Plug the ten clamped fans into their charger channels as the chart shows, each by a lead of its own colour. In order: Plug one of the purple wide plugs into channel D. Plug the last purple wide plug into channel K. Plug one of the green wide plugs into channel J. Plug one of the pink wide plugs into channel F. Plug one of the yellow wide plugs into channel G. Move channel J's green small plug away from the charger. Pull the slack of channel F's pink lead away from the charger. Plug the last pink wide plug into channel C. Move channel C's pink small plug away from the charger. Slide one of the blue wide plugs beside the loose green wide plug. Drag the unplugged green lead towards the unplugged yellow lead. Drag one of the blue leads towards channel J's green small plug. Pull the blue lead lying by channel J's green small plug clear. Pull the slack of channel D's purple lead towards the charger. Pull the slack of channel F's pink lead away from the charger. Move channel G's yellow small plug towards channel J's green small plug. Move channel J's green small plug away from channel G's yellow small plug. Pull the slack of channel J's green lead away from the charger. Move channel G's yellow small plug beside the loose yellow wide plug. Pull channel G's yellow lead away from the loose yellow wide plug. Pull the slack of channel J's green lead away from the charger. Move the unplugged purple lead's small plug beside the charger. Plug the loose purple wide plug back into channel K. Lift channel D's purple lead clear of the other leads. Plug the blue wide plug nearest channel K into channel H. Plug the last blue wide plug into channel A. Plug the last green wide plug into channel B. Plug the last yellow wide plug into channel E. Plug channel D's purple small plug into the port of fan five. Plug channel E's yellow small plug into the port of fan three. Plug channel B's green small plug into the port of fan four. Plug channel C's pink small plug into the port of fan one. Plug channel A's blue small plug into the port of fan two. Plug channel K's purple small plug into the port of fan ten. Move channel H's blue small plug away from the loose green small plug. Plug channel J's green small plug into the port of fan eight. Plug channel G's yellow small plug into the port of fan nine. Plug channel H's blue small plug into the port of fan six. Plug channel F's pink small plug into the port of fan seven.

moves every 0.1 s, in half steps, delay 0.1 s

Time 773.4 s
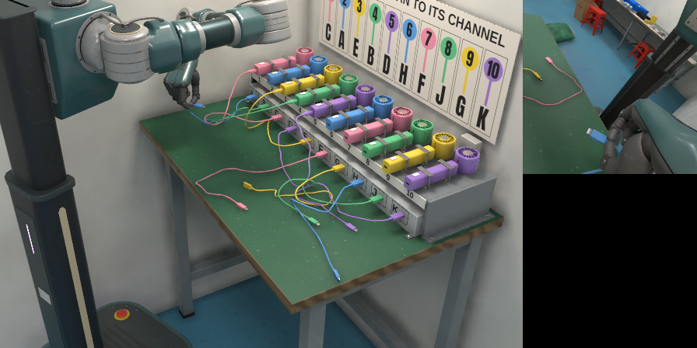C533 R455693625515599494455501411000t518538606i519552607m507545563r490543556l478542551e504622594

R528476556500440500500t502514492i503488492
R529476556500440500500t502516490i503486490e469470535
R537482554501442502500t502518489i503484489e469456530
R549492552501444502500t502517489i503485489e475460522
R559504549501448502500t502515491i503486491l500500499
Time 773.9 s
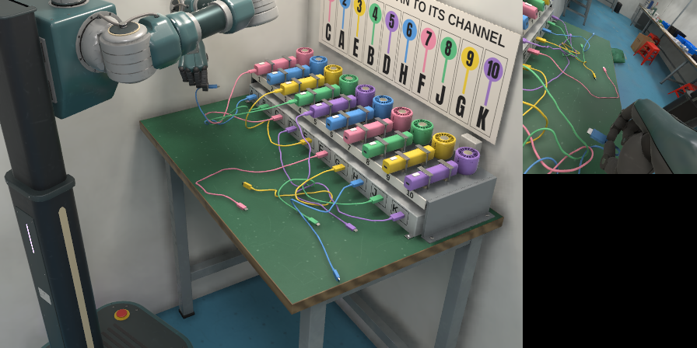C533 R464687641513599503511501401000t518539606i519552608m507545563r490543556l478542551e496615603

R564512545500452500500t502516490i503485490
R565516541500458500500t502518488i503483488
R560520538500466500500t503520486i504482486
R554522532502478499500t503521485i504481485
R545522526502488499500
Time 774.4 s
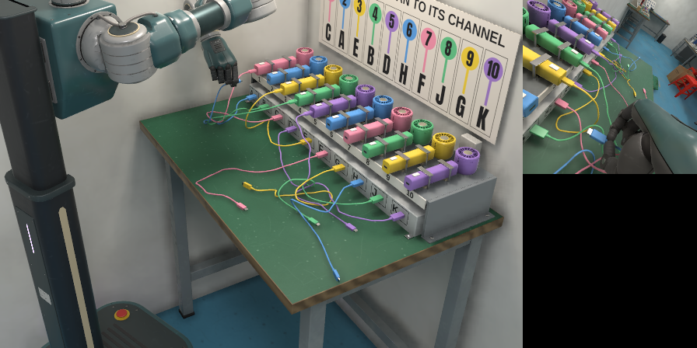C533 R480691653510599506546501411000t518539607i519552608m507545563r490543556l478542550e494613604

R532518517
Rt502517489i503484489
Rt501513492i502488492m500501498r500501499
Rt501510494i502490494m500501499
hold
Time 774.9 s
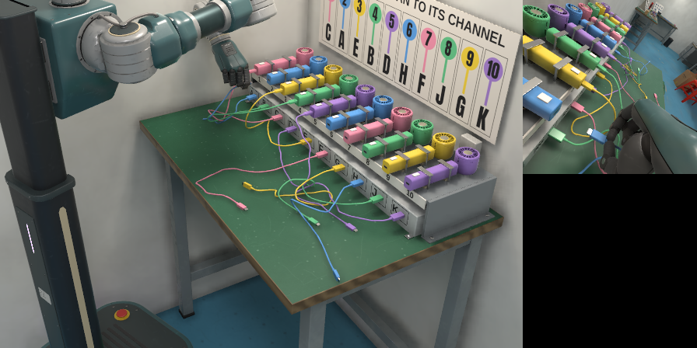C533 R486694656510599507549502413000t518539607i520552608m507545562r490544555l478542550e494615605

R507500502498498501500
R522500510494492502500
R533502513492488502500
R536502514492486502500
R534500515494488502500
